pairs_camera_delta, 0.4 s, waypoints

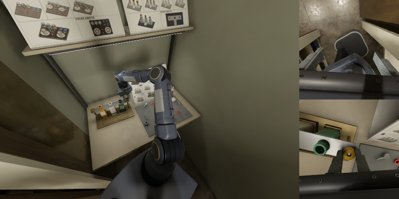R -196 -10 856, 0 67 74, 73 -51 46, 27. L -411 419 148, 0 66 75, -19 -74 65, 110. Base. Head -45 48. Camera 779, 0 -66 -75

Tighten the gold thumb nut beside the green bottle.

R: position x=-1 y=+0 z=+1 rotation rx=+0.2 ry=+36.5 rz=+41.1 grip=-26 | L: position x=+0 y=-1 z=+0 rotation rx=+0.1 ry=+0.3 rz=+0.5 | base forward=+0 left=+0 turn_left=+0.0
